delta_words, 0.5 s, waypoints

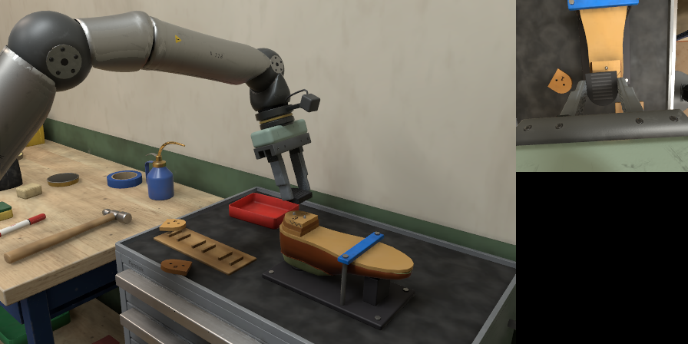R 68 296 799, 27 94 -22, -63 0 -77, 44. Base. Camera 455, 0 31 95, 100 0 0

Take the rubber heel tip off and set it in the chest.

R left 31 down 67 away 67 ccw 9 close 15 B500500500
